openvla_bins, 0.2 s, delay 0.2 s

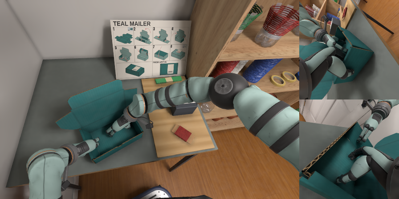R -134 142 663, -17 48 86, -88 33 -35, 69, tips 13 -2 104, 17 80 105, 3 79 105. L -238 187 590, -28 24 93, -82 44 -36, 14, tips 6 -26 102, 16 -53 104, 4 -53 103. Base. Camera 654, 11 -56 -82

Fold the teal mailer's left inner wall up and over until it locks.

128 128 128 128 128 128 170 128 128 128 128 128 128 128 128 128 127 128 127 140 143 120 0 128 128 128 128 128 128 128 128 128 128 128 128
